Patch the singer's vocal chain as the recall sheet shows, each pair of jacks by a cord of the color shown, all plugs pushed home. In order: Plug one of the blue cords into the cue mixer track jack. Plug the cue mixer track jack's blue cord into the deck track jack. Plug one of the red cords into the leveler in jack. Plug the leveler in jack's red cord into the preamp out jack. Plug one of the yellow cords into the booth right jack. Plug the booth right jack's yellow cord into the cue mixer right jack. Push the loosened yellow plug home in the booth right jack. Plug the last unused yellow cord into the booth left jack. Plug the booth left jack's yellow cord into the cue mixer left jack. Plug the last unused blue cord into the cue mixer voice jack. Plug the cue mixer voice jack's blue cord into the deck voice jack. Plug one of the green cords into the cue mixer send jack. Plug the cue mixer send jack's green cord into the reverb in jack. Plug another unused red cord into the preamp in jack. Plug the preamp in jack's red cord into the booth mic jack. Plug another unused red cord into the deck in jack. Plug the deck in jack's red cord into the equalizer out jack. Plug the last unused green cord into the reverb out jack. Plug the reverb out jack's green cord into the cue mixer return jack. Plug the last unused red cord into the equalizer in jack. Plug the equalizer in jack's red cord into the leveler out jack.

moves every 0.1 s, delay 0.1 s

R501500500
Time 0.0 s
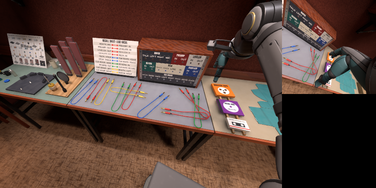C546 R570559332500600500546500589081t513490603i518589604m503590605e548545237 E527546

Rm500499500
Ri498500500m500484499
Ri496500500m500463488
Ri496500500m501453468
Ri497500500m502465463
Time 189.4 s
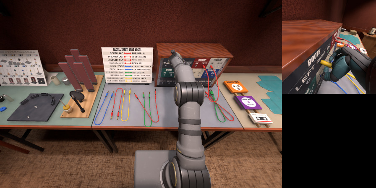C549 R573619414500580560600500500014t514521591i514558592m505537566e539569306 E500549

R501475464m500500497
R502475452
R502478443
R502482437
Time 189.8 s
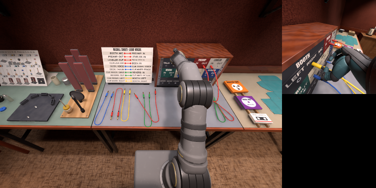C549 R573612404500580560600500500014t514521591i514558592m505537563e539560298 E500549

R501486437
R501489443
R501492452
R501495464
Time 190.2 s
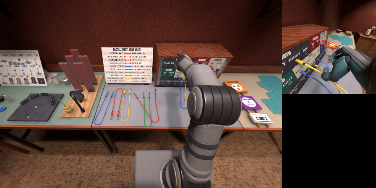C549 R574606385500580560600500500014t514521591i514558592m505537563e538549280 E500549

R501497475
R501498486
hold
hold
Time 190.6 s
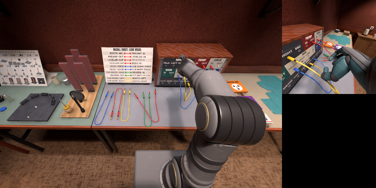C549 R574605375500580560600500500014t514521591i514558592m505537563e538546270 E500549

hold
hold
B501503501
B501513500
B501528500
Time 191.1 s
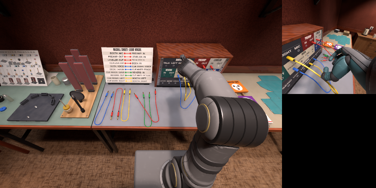C549 R574605374500580560600500500014t514521591i514558592m505537563e538546270 E500549

B500543499
B500554500
B501562500
B501566500
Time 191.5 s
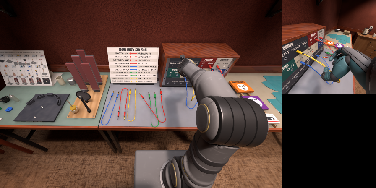C549 R574605374500580560600500500014t514521591i514558592m505537563e538546270 E500549

B501566499
B501561499
B501553499
B500542500
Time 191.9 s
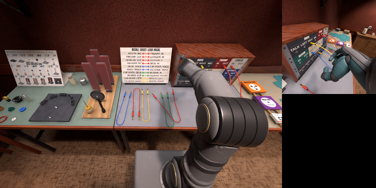C549 R574605374500580560600500500014t514521591i514558592m505537563e539546270 E500549

B500528500
hold
hold
hold
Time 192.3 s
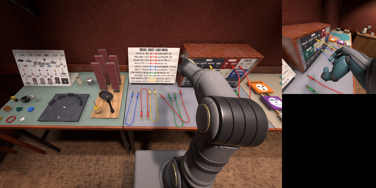C549 R574605374501580560600500500014t514521591i514558592m505537563e540546270 E500549

hold
hold
hold
hold
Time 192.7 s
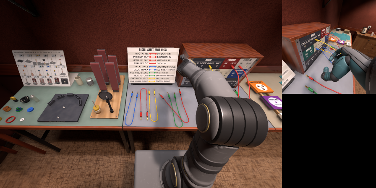C549 R574605374500580560600500500014t514521591i514558592m505537563e538546270 E500549

R495502502
R488505505
R475511509
R465516512
R455523515501500500500
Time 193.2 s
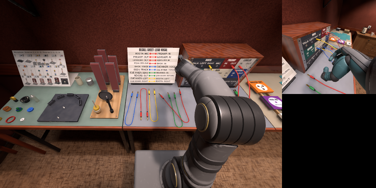C549 R571606375500580560600500500014t514521591i514558592m505537563e538546271 E500549

R451529517
R450537518
R452543517501499500500
R456548515
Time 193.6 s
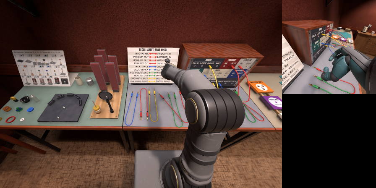C549 R555615380501580560600500500014t514521591i514558592m505537563e535549278 E500549

R460552513502499500500
R465555512
R467557511502500501500
R469558511
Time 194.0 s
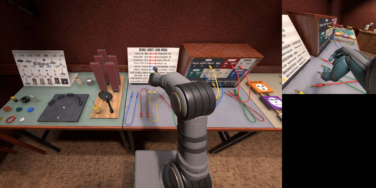C549 R542631385500579561600499500014t514521591i514558592m505537563e529555289 E500549

R471559512
R474559514501499500500
R478556516
R485548515
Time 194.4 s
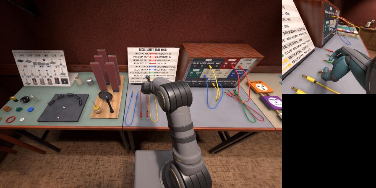C549 R532650389500578562600500500014t514521591i514558592m505537563e522565300 E500549

R492537514
R497525511
R500516508
R501509505
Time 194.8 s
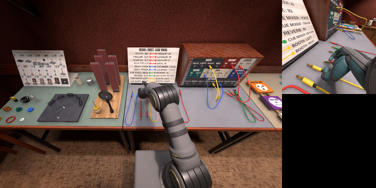C549 R528664394500578563600500501014t514521591i514558592m505537563e519576308 E500549

R501505503
hold
hold
hold
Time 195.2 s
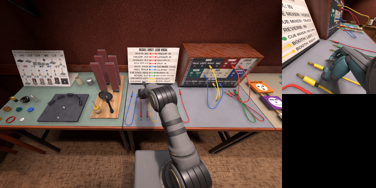C549 R528667395500578563600500501014t514521591i514558592m505537563e518579309 E500549

hold
hold
hold
R501500499
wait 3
R501501502t500503500i500497500
R501504505t500503499i500497499m500500499
R501508510501501500500t501510496i501491496m500500497
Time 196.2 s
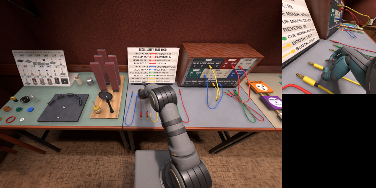C549 R528667395500578563600500501013t514521591i514557592m505537563e518579309 E500549

R501512514t500501500i500499500m500499500
R501516515501502501500t501505498i501494498m500500499
R501517513t500497502i500503502m500500501
R501516508
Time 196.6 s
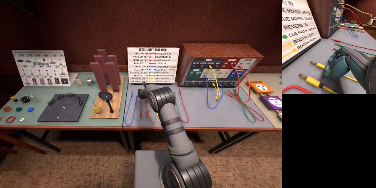C549 R528671399500577563600500500005t515527589i515552590m505536561e518584312 E500549

R500512504500500500500m500500501
R500508502i499501501
R500505501
hold
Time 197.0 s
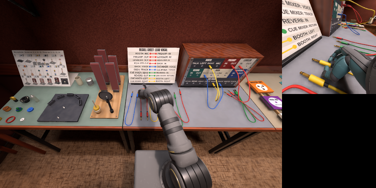C549 R528675401500577563600500499008t515525590i515554592m505536562e518588314 E500549

R501502500
Rm500500501
hold
Ri500501500
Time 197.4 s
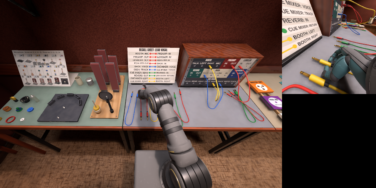C549 R528675401501577563600500499008t515524591i515554592m505536562e518589314 E500549

hold
hold
hold
Rt500505500i501496500
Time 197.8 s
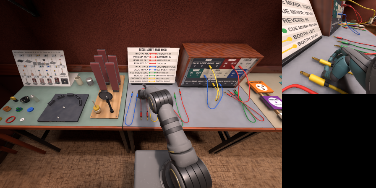C549 R528675401500577563600500499008t515525590i515554591m505536562e518589314 E500549

hold
Ri500495500
Rt499497500i500495500
Rt499499499i500499499
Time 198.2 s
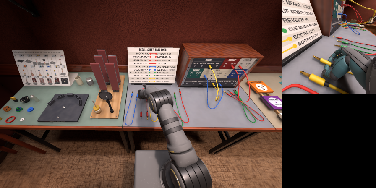C549 R528676401500577563600500499003t515528591i515551592m505536562e518589314 E500549

Rt500504497i501495497m500500498
Rt501510496i502492495m500500497
Rt501511495i502491495
Rm500500497
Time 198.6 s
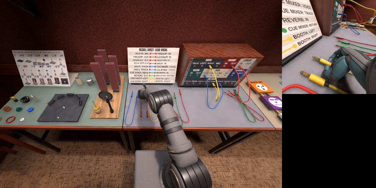C549 R528676401500577563600500499002t515527589i516548590m505536560e518589314 E500549

Ri500491496
Rt500509497i500492497m500500497
Rt500510496i501491496m500500497
hold
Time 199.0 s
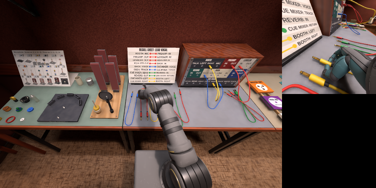C549 R528676401500577563600500499002t515528589i516547590m505537557e518589314 E500549

Rt501511495i502491495m500500498
Rm500500498
hold
hold
